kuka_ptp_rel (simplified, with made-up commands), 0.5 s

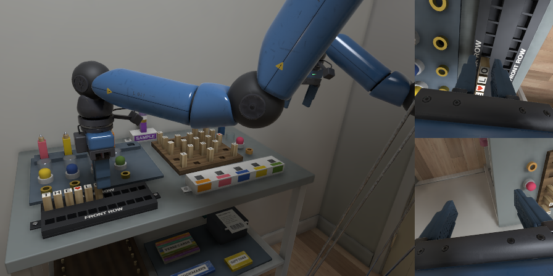R joints -19 5 117 0 -111 19, 455 -85 1028, 17 6 -98, -1 100 6, 94. L joints 46 18 79 0 -96 44, 408 549 914, 0 0 -100, -100 0 0, 27. Torso joints 808. Base. Camera -182 630 1255, 79 -47 -38, -49 -87 6

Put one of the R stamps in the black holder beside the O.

R: PTP_REL {A1 -0.10, A2 0.02, A3 0.00, A4 -0.05, A5 -0.02, A6 0.07}
L: PTP_REL {A1 -13.09, A2 -0.88, A3 4.75, A4 -0.12, A5 -3.74, A6 13.89}
